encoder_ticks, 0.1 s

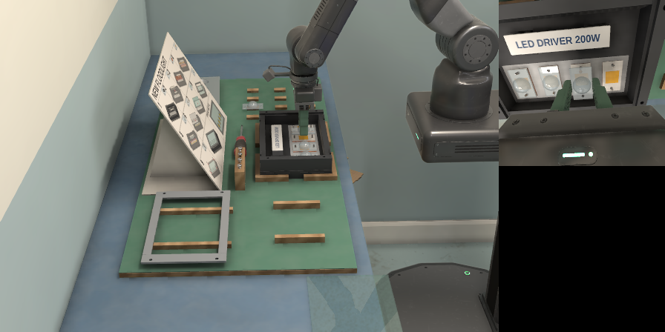R joints -11 43 108 0 29 11, 455 12 70, 0 0 -100, 0 -100 0, 33. Torso joints 526. Base. Camera 557 1758 932, 2 -87 -49, -100 -1 -3
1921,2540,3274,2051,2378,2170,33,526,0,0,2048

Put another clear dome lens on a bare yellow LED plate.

1921,2545,3274,2051,2372,2171,28,526,0,0,2048
